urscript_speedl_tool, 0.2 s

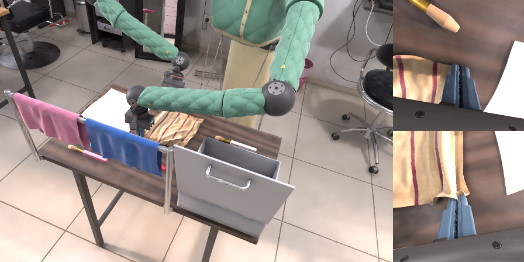R -49 871 1084, -20 82 -54, -94 1 35, 2. L -153 876 859, 1 100 1, -94 0 35, 2. Camera 1653, 7 69 72, 100 -10 0

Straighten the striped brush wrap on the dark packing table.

speedl(in_tool([0.000, 0.000, 0.000, 0.00, 0.00, 0.00]), a=5) # right
rq_move(216) # right
speedl(in_tool([-0.023, 0.001, 0.009, 0.00, 0.00, 0.00]), a=5) # left
rq_move(246) # left
